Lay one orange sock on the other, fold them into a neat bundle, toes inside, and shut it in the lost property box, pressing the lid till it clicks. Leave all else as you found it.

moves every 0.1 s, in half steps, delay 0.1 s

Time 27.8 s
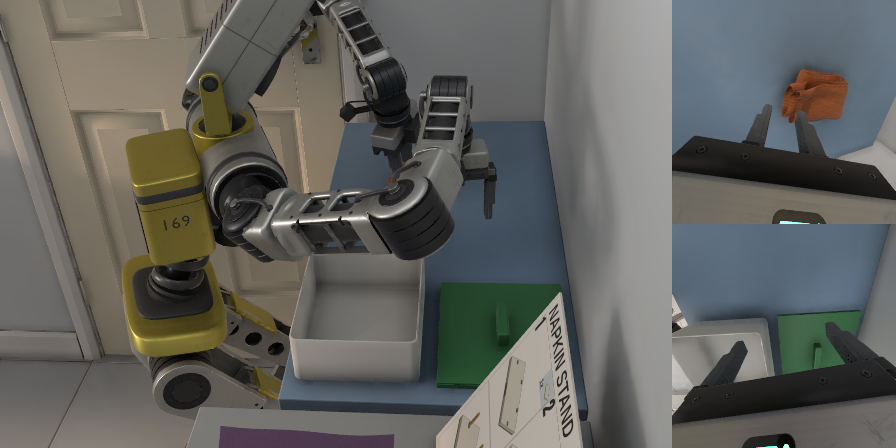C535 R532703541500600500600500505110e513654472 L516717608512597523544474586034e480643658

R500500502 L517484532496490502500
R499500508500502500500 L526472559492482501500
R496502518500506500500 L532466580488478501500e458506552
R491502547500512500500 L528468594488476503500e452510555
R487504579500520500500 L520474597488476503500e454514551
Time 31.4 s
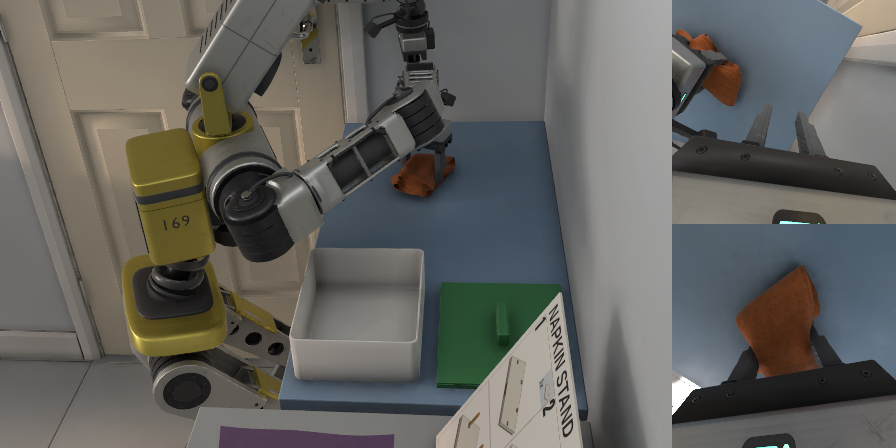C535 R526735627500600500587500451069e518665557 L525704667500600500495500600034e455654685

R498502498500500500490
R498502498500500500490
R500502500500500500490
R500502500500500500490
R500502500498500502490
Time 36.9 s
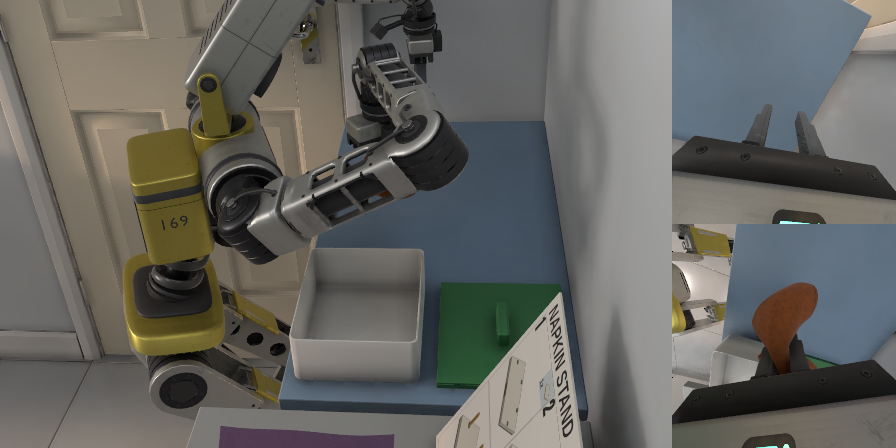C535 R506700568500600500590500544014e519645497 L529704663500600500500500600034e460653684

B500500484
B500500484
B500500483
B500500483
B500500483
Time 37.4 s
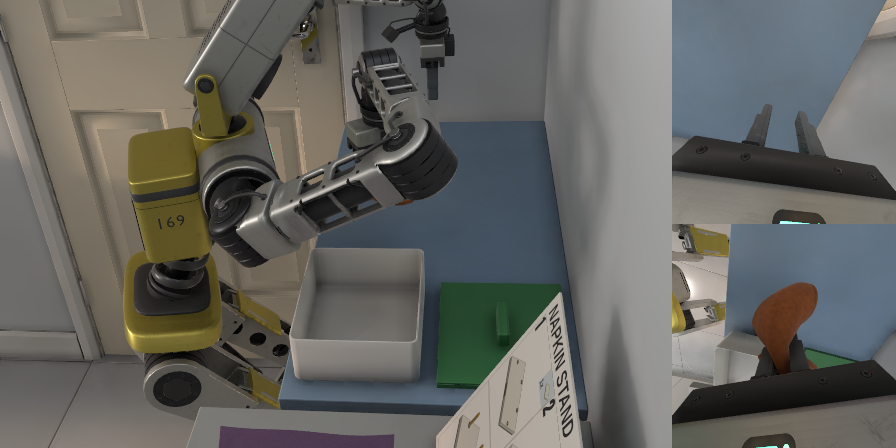C535 R506700563500600500592500538014e515645492 L535704656500600500506500600034e468653681

B500500483
B500500484
B500500485
B500500487
B500500488
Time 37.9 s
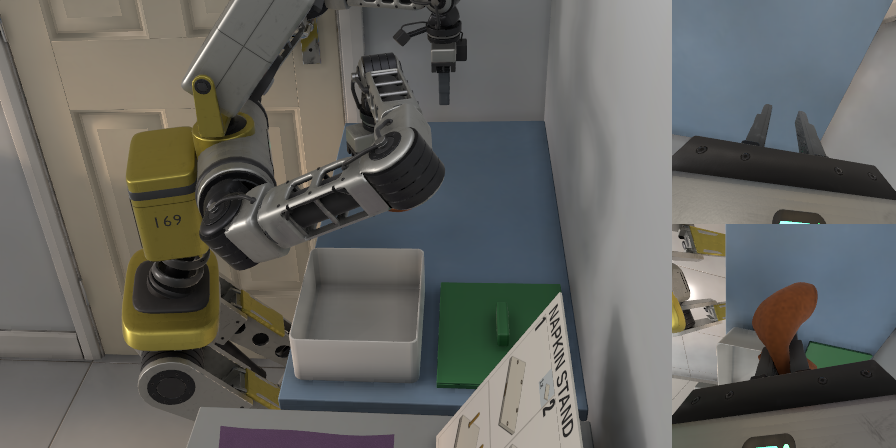C535 R506700559500600500594500533014e511645487 L541704650500600500512500599034e474653679

B500500490
B500500492
B500500495
B500500497
hold
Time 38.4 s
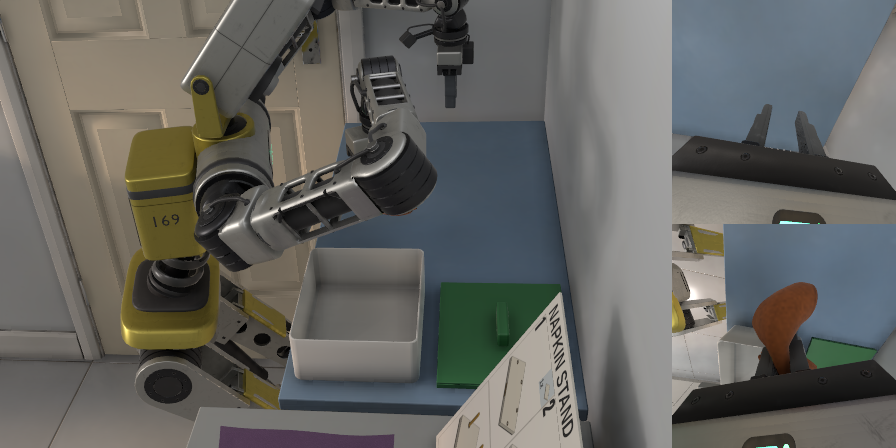C535 R506700557500600500595500531014e509645485 L543704647500600500515500599034e477653678

B500500498
B500500496
B500500494
B500500492
B500500490
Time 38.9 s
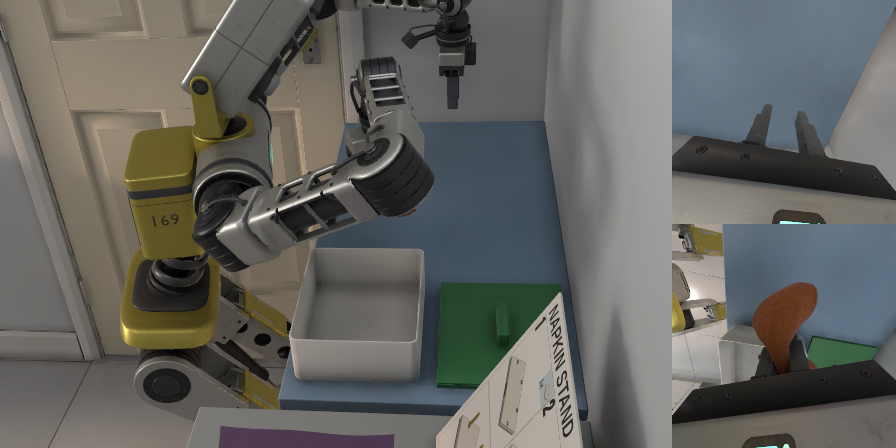C535 R506700555500600500596500529014e507645484 L544704645500600500517500599034e479653677

B500500488
B500500486
B500500485
B500500484
B500500484
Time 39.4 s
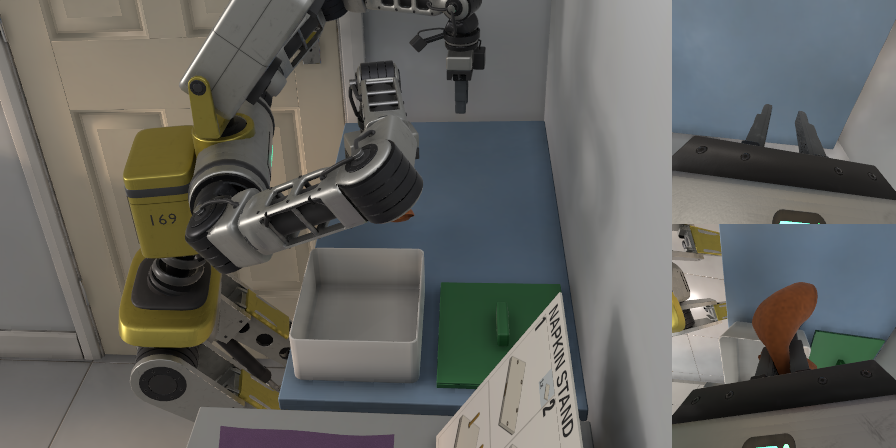C535 R505700552500600500597500525014e503645480 L548704639500600500521500598034e485653675

R500500500500502500500 B500500483
B500500483
B500500483
B500500483
B500500484
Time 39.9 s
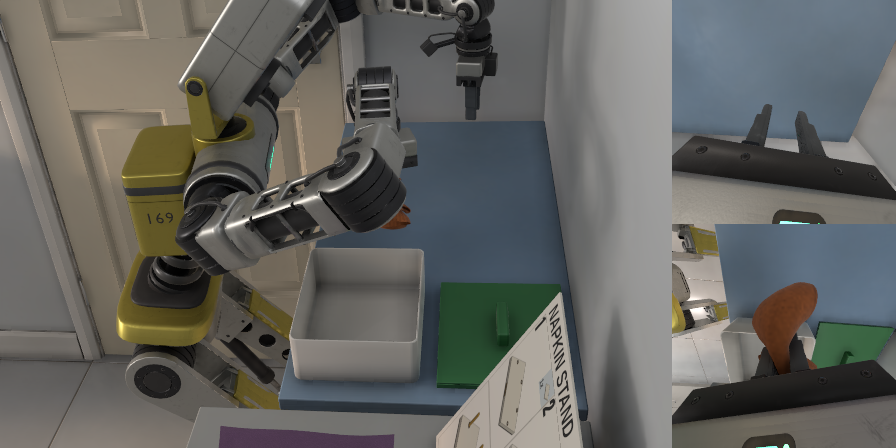C535 R504700547500600500599500517014e497645475 L553704631500600500528500596034e492653671

B500500485
B500500487
B500500489
B500500490
B500500492
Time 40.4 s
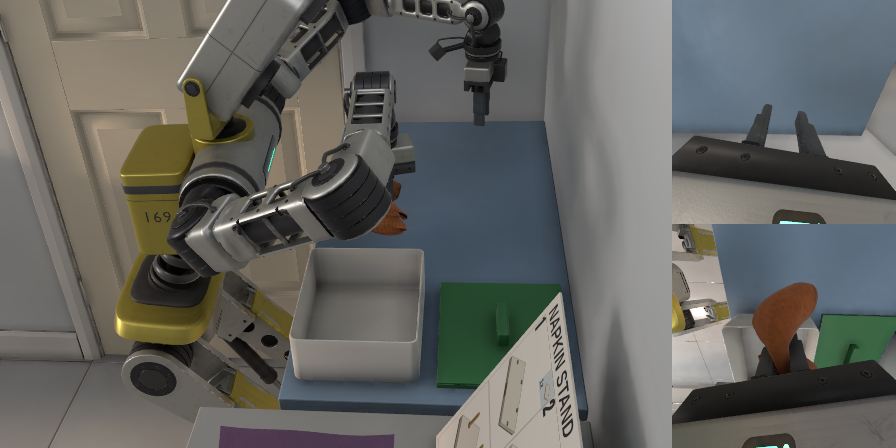C535 R503700544500600500599500513014e493645472 L556704626500600500532500595034e497653668

B500500494
hold
B500500499
B500500498
B500500496
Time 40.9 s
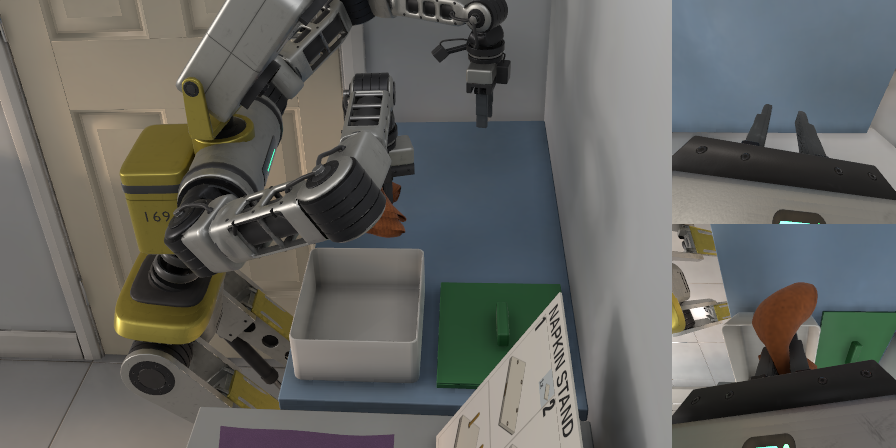C535 R503700543500600500599500512014e492645472 L556704624500600500533500594034e498653667

B500500494
B500500492
B500500490
B500500488
B500500486
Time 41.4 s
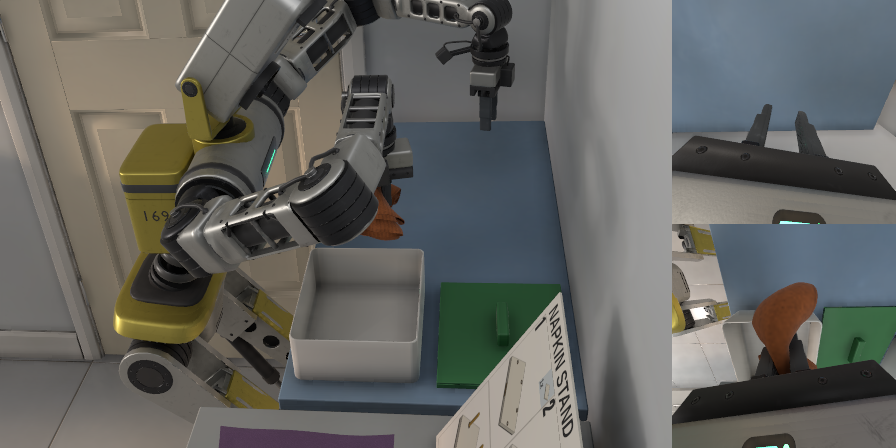C535 R502700540500600500600500508014e489645470 L559704620500600500537500593034e501653665

B500500485
B500500484
B500500483
B500500483
B500500483
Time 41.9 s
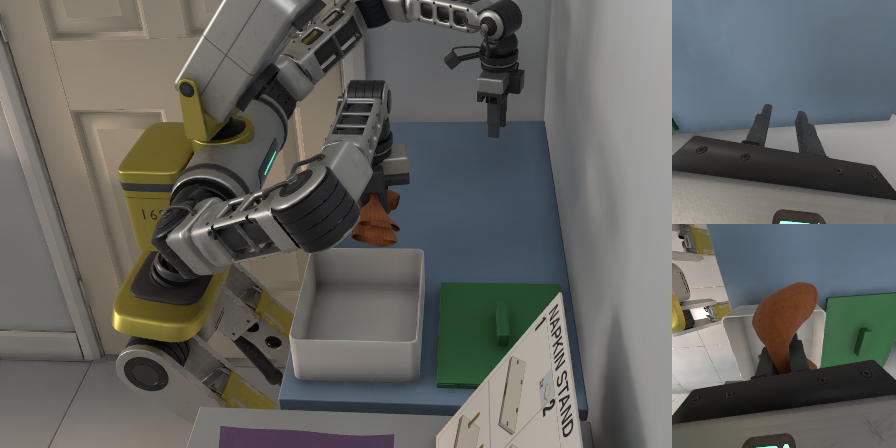C535 R501700536500600500600500502014e483645466 L562704612500600500542500591034e507653660

B500500483
B500500483
B500500484
B500500486
B500500487
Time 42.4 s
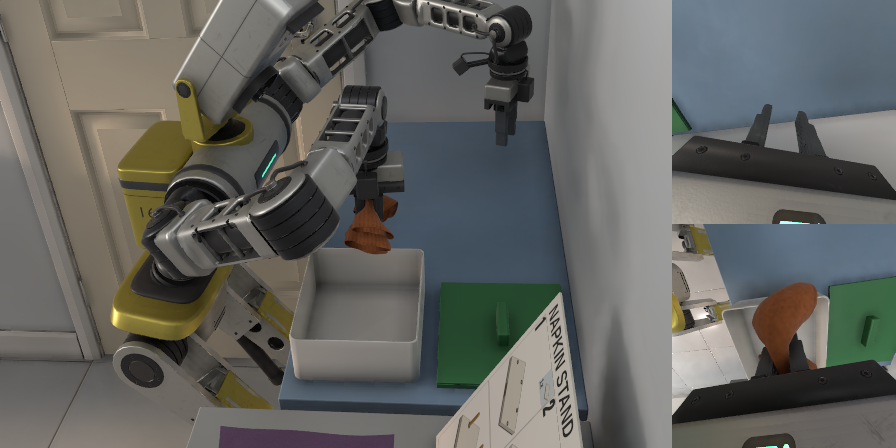C535 R499700532500600500600500496013e477645463 L564704604500600500548500588034e513653656

B500500489
B500500490
B500500492
B500500494
hold
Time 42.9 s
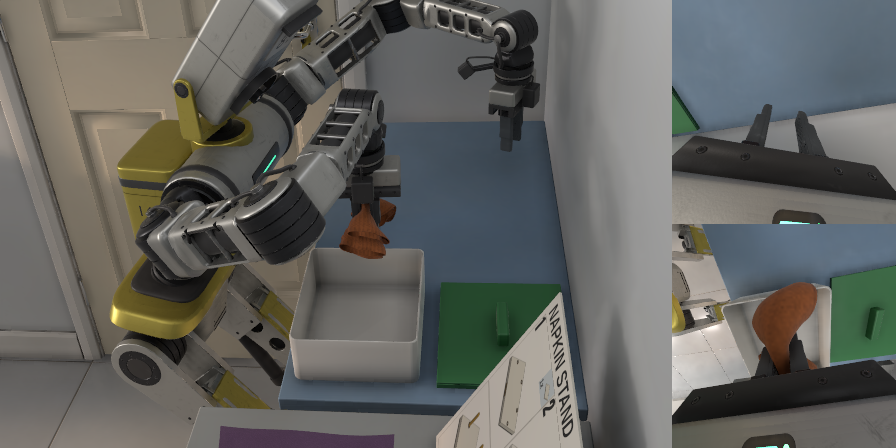C535 R498700530500600500600500493013e473645462 L565704600500600500550500586034e516653653

B500500499
B500500496
B500500492
B500500488
B500500486
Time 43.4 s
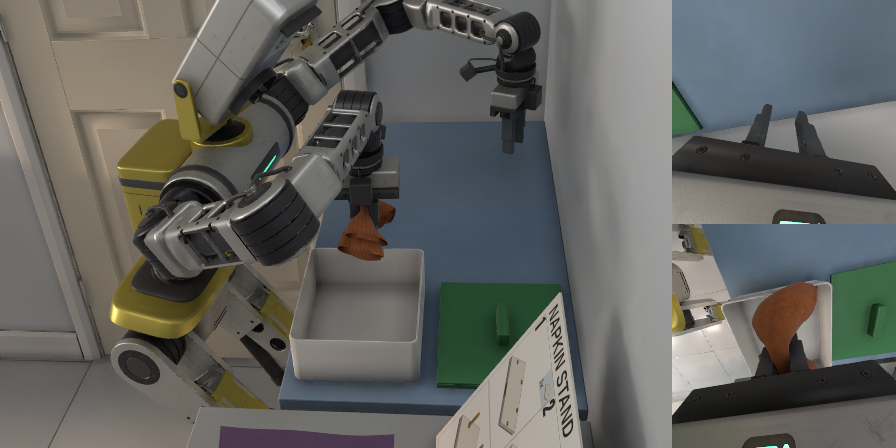C535 R497700528500600500600500491013e471645461 L566704597500600500552500585034e518653651

B500500486
B500500489
B500500493
hold
hold
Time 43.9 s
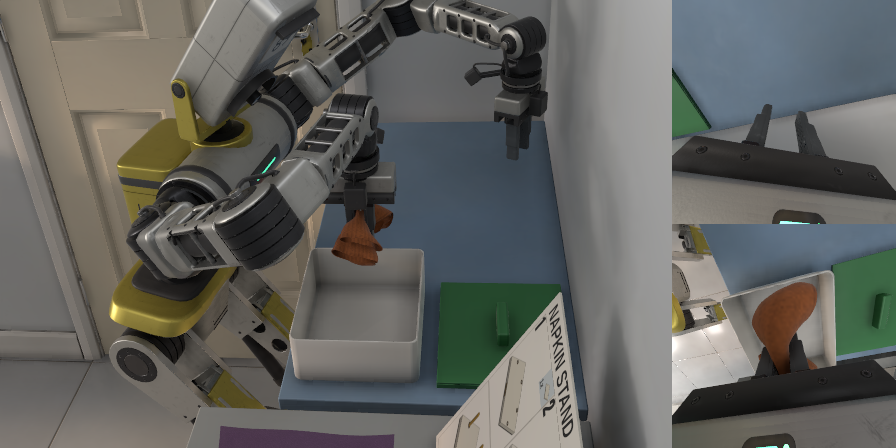C535 R496700526500600500599500488013e468645460 L567704593500600500555500584034e521653648

hold
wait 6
R494516479
R490536459
R486562444
R486582444
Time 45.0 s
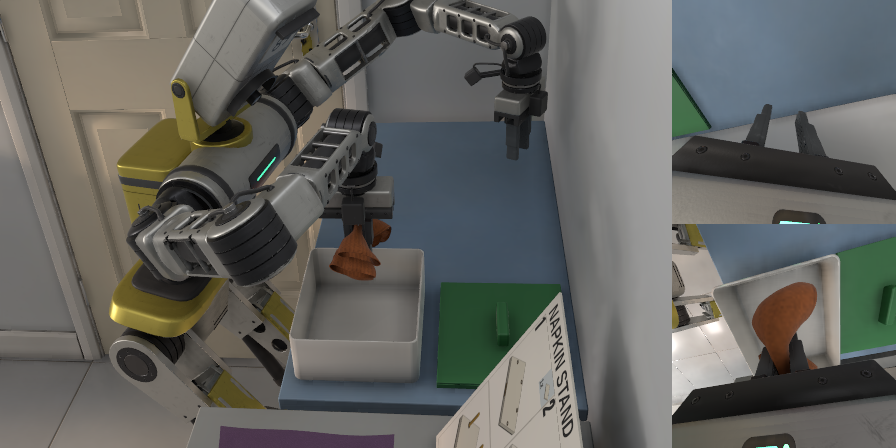C535 R494708519500600500599500488013e464650453 L567704593500600500555500584034e521653648

R490594463
R495596487e509540489
R500584500e518530500
R500564500
R500544500
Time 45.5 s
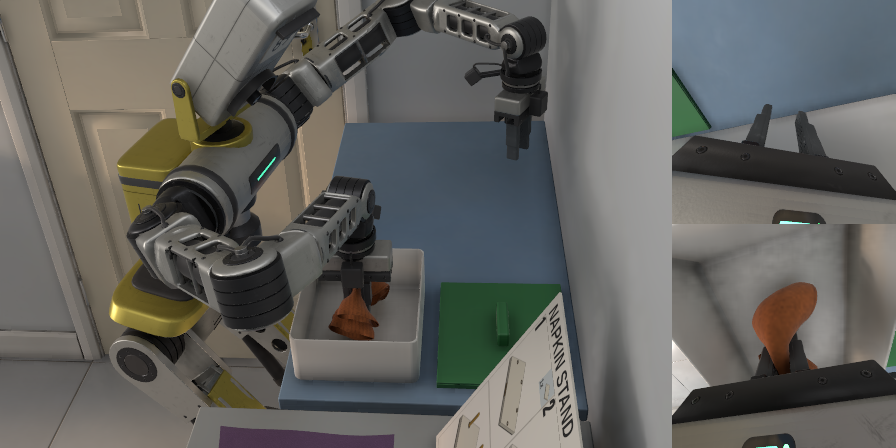C535 R492732514500600500599500488013e465661449 L567704593500600500555500584034e521653648

R500530500500500500525
hold
R500502500500500500540
R500498500500500500530
R500496500500500500536
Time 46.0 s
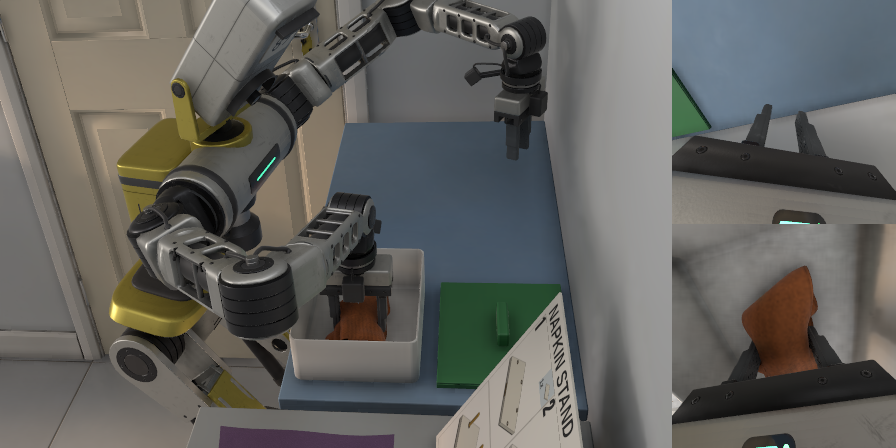C535 R492734514500600500599500488068e466663449 L567704593500600500555500584034e521653648

hold
R500496500500500500508
R500496500
R500492500
R500474500
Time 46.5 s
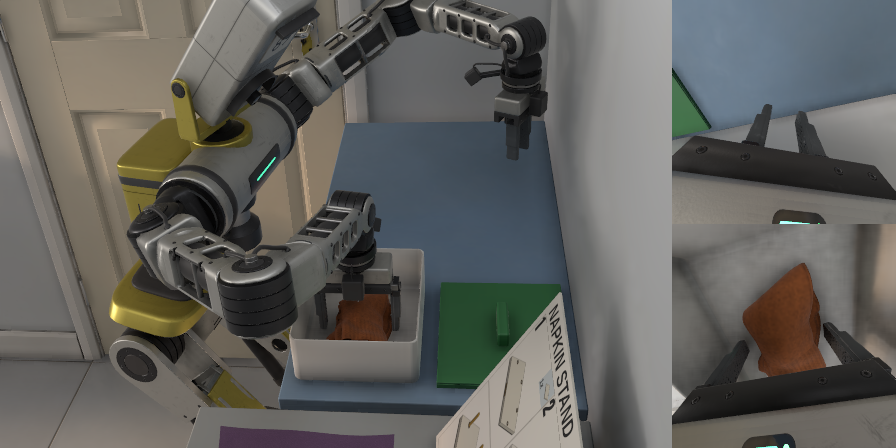C535 R492733514500600500599500488105e466662449 L567704593500600500555500584034e521653648

R500450500
R502422500
R504402502500500500478
R512398523e499446524
R521404547500500500465e519442544
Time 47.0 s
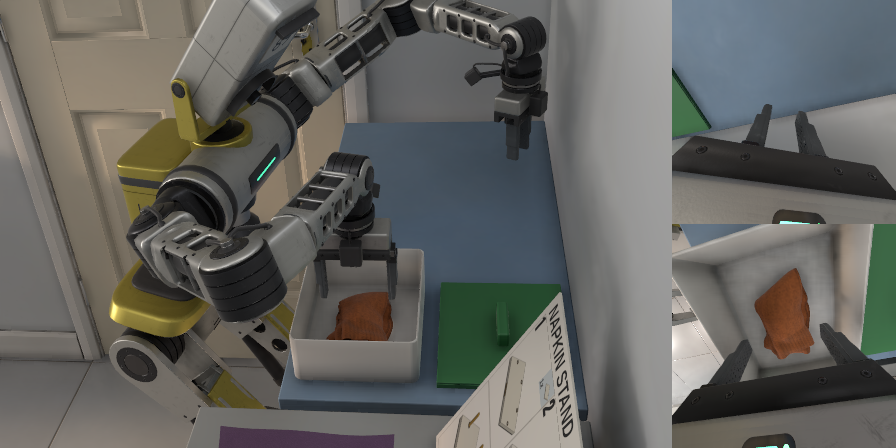C535 R494712516500600500599500488083e463653451 L567704592500600500555500584034e521653648

R523422549e525454547
R518442538e520468536
R512464523
R507480513
hold
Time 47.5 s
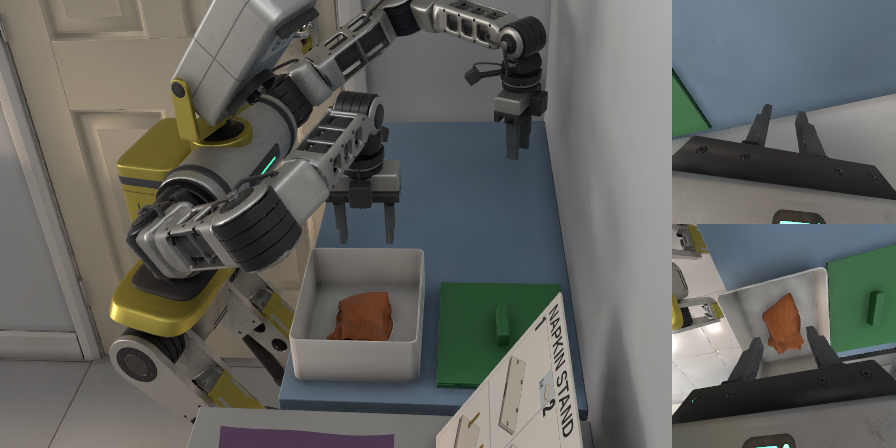C535 R498698525500600500599500488061e467645459 L567704593500600500555500584034e521653648

hold
R500500500
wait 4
R516504498
R537508494500500500493
R568512489
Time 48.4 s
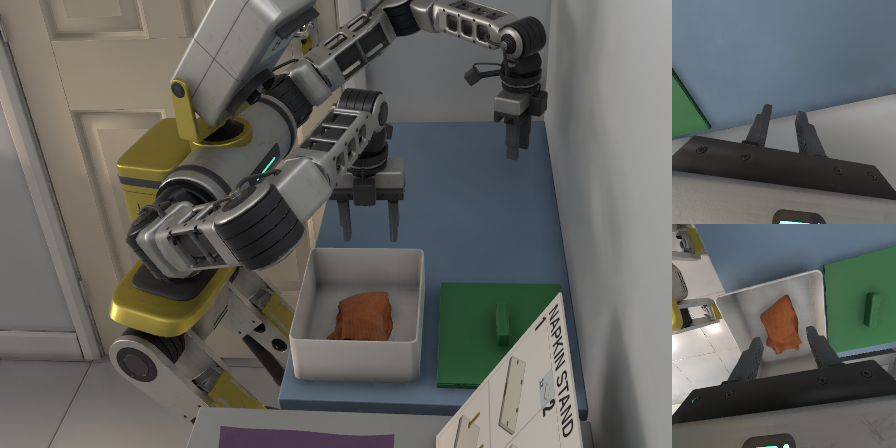C535 R503699524500600500599500488054e469646460 L567704593500600500555500584034e521653648

R594516486500500500493
R610518484
R615520482500500500495e541520535
R613528480e542522539
R611536482
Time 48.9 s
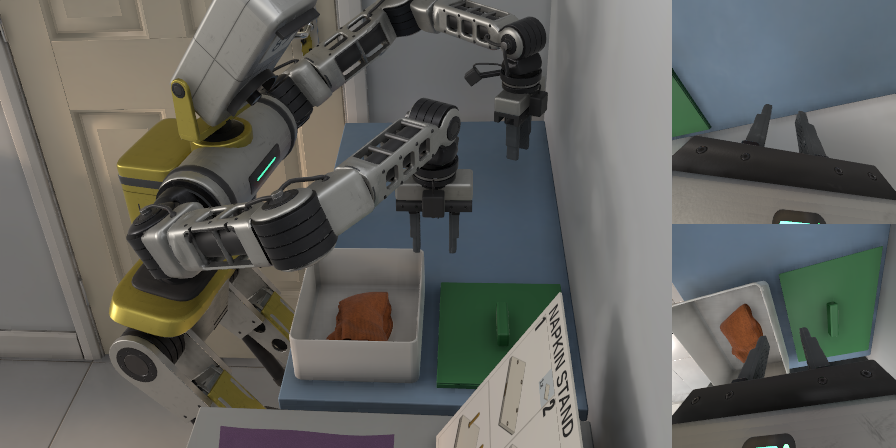C535 R532705519499600500599501488044e480652468 L567704593500600500555500584034e521653648

R601548481
R588556483
R564548487
R541532492
R521516496
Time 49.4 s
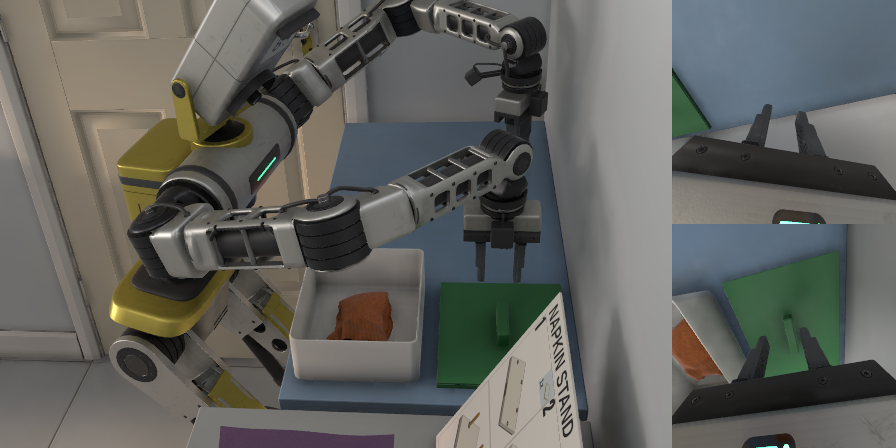C535 R550716515499600500599501488044e489661476 L567704593500600500555500584034e521653648

hold
hold
hold
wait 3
R499512492
R496528481
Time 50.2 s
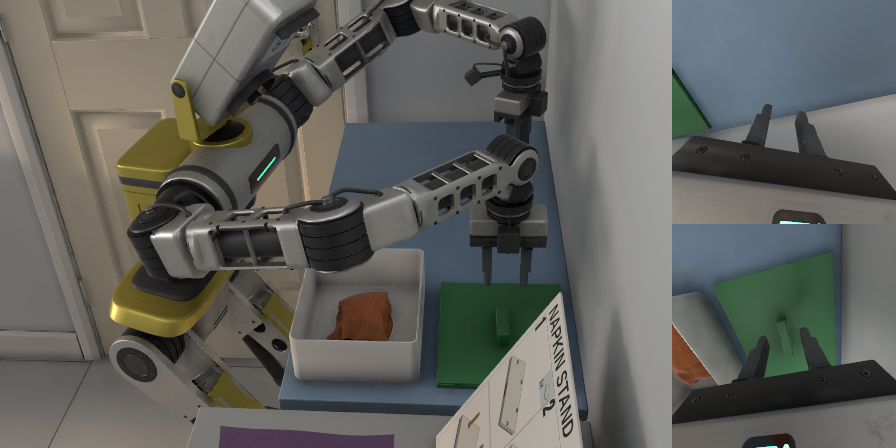C535 R550716515500600500599500488044e489662476 L567704593500600500555500584034e521653648

R493548471
R493556467
R495552475
R496542485
R499530494
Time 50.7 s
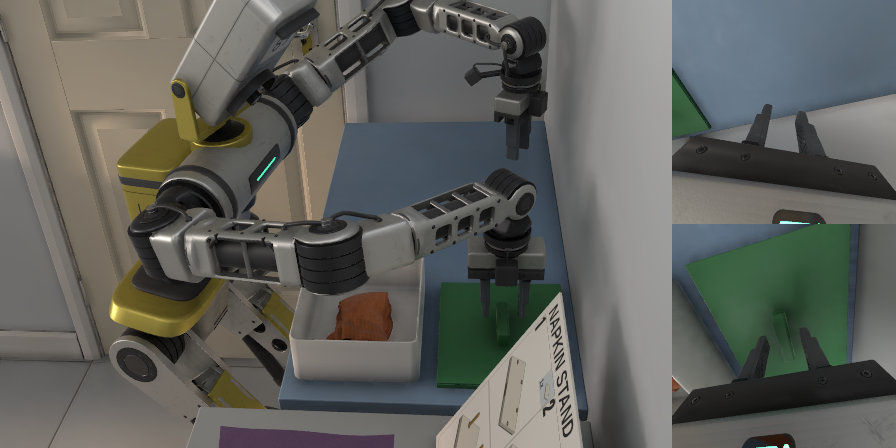C535 R548729508500600500599500488044e487668470 L567704593500600500555500584034e521653648

R500520498500500500483
R500510500
R500504500
hold
R500500500500500500473
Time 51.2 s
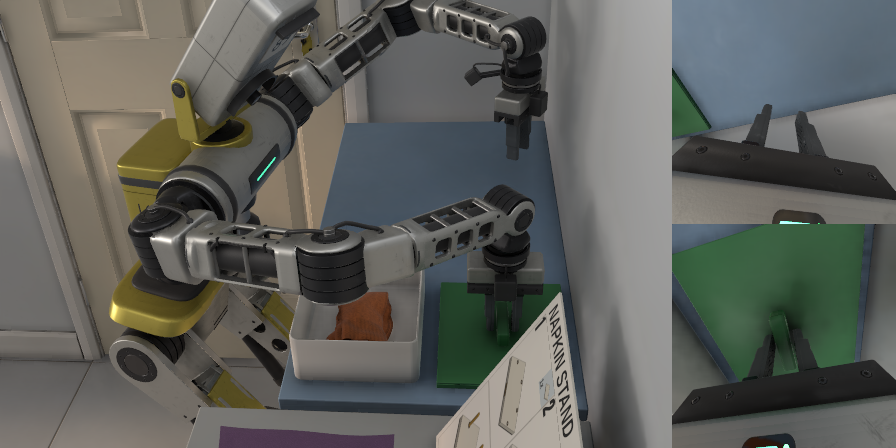C535 R548732508500600500599500488027e487669470 L567704593500600500555500584034e521653648

hold
hold
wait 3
R500488500
R500472500
R500448500
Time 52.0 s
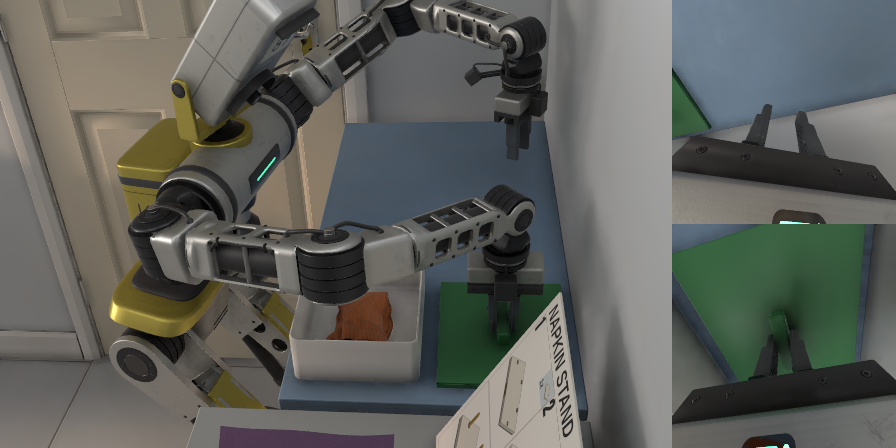C535 R548731508500600500599500488017e487668470 L567704593500600500555500584034e521653648

R498430500
R496416500e491454507
R494412501
R496426502
R498448502
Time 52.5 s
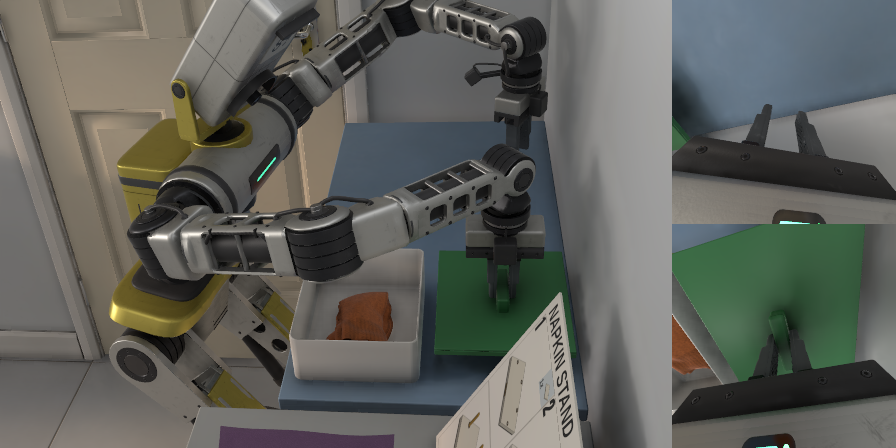C535 R547709508500600500599500488017e485658472 L567704593500600500555500584034e521653648

R498474500
hold
hold
hold
R480498502
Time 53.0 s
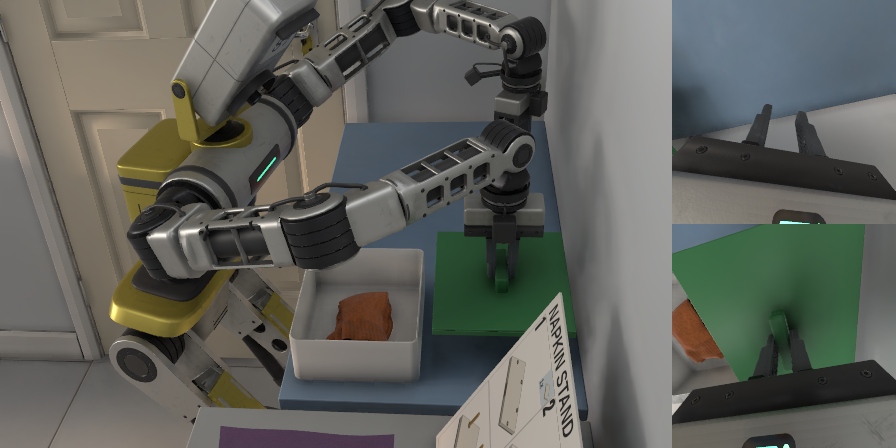C535 R547706508500600500599500488017e485657472 L567704593500600500555500584034e521653648

R457498503500500498500
R427496506
R400496509502500498500
R386496510502500498500
R384496510504500498500e440488445
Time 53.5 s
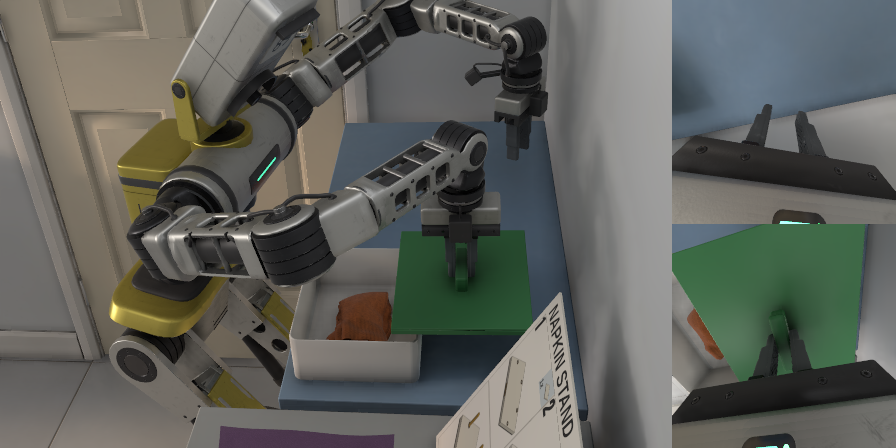C535 R523705510503600501599497488017e473654459 L567704593500600500555500584034e521653648

R384498510e441486453
R388500510502500500500
R398506509
R411512508
R435512507
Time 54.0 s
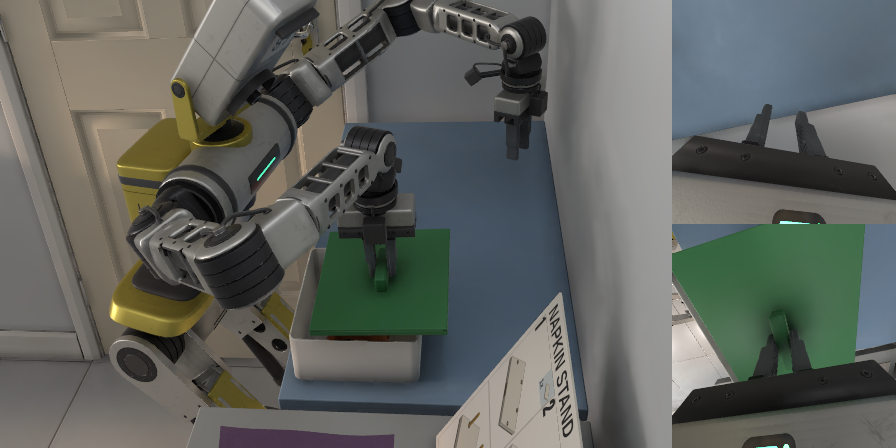C535 R499707513504600502599496488017e460652449 L567704593500600500555500584034e521653648

R457510505
R480514502
R494518501
R504514504
R509506507
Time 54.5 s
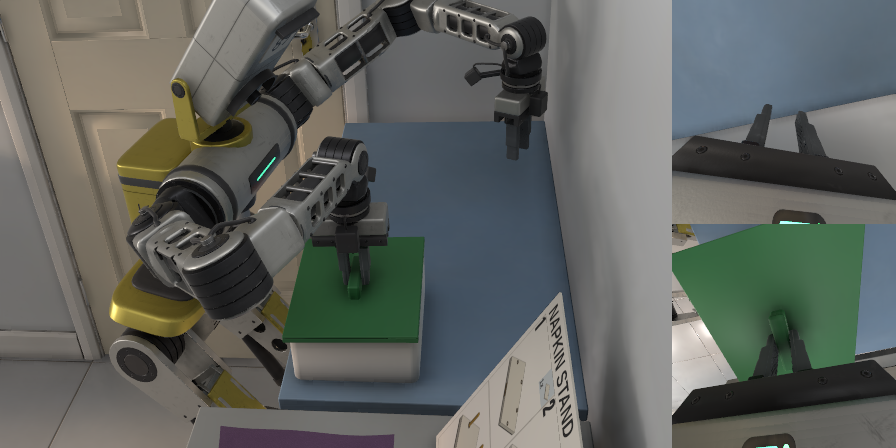C535 R493711514503600502599497488017e459654448 L567704593500600500555500584034e521653648

R508506505498500502500
R504510502498500504500e509494509
R500512500498500504500
R500510500498500502500
hold
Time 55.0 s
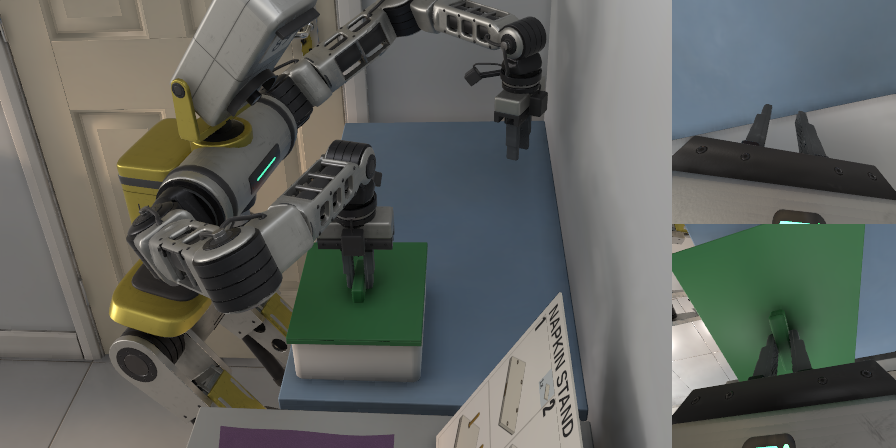C535 R494713515500600500599500488017e461653450 L567704593500600500555500584034e521653648

R500504500
R500504500500500500500
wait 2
R500508500
R500512500
R500516500
R500522500
R500524500
hold
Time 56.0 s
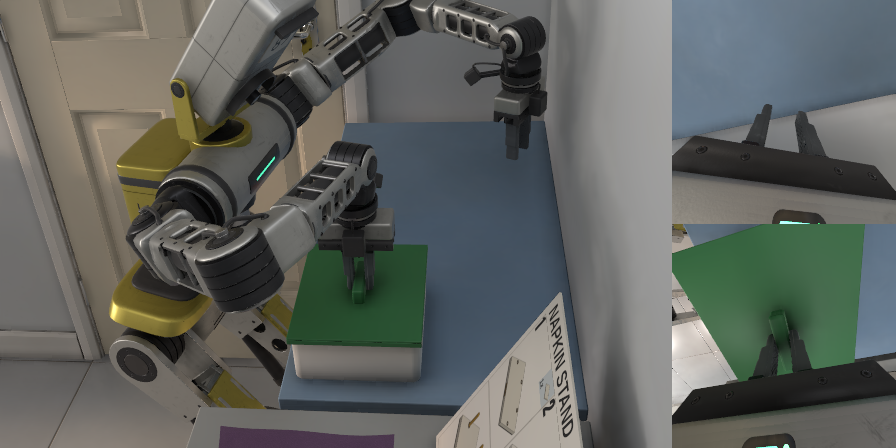C535 R494713515500600500599500488017e462653450 L567704593500600500555500584034e521653648

hold
R498514500
R498508500500500500516
R498504500
R500504500500500500530
R500498500
R500496500
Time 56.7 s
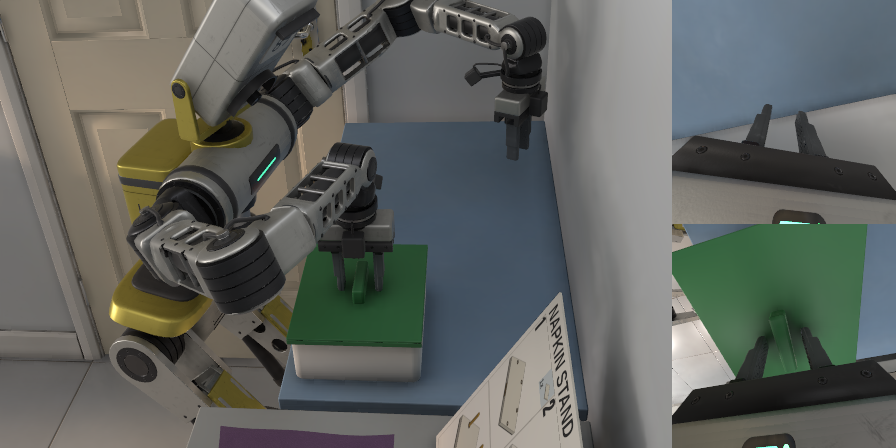C535 R494714515500600500599500488049e462654450 L567704593500600500555500584034e521653648

R500490500
R500482500
R500454500
R500424498
R500406500e483462512
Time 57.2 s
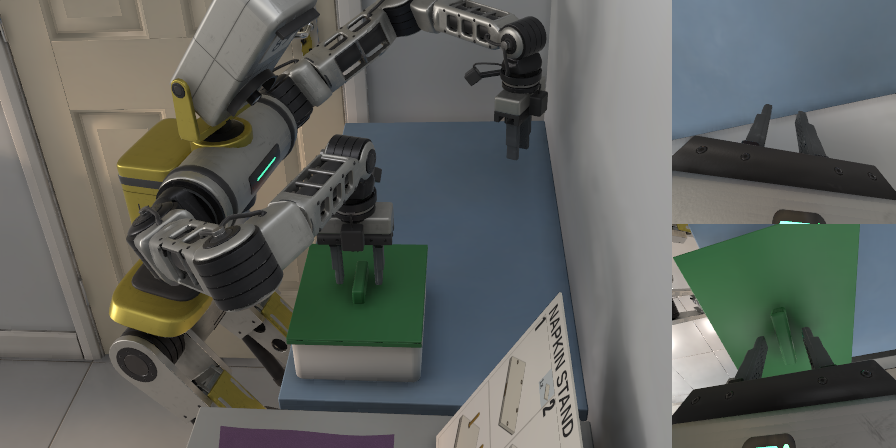C535 R494706515500600500599500488049e460650451 L567704593500600500555500584034e521653648

R500408500e484460514
R500432502
R500460500
R500484500
hold
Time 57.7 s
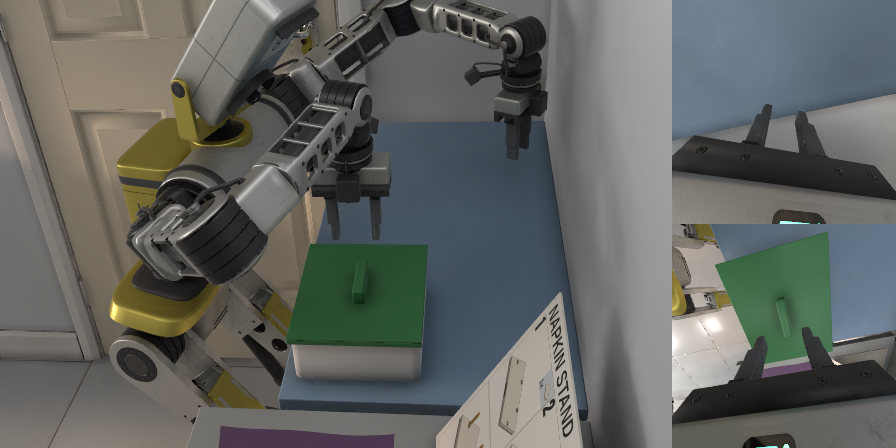C535 R494688515500600500599500488049e457644453 L567704593500600500555500584034e521653648

hold
hold
hold
hold
hold
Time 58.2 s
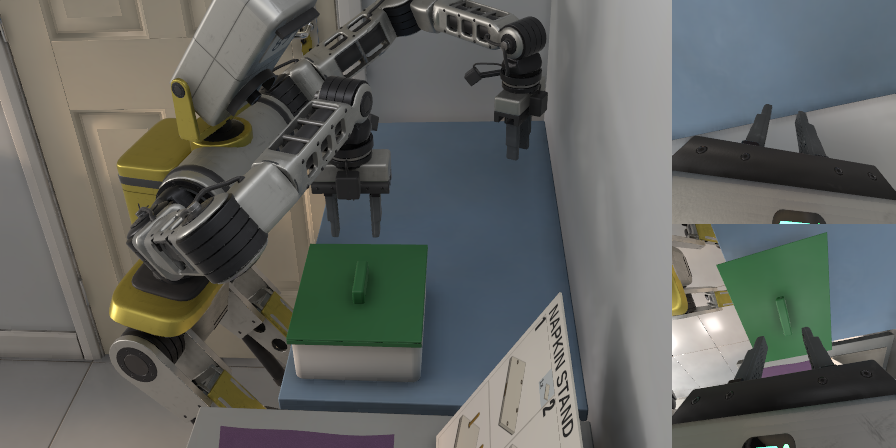C535 R494688515500600500599500488049e458644453 L567704593500600500555500584034e521653648

hold
hold
hold
hold
hold
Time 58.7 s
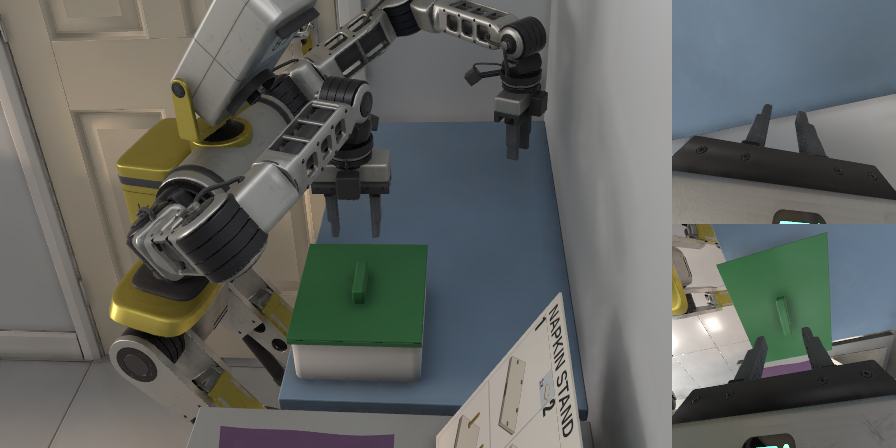C535 R494688515500600500599500488049e458644453 L567704593500600500555500584034e521653648

done
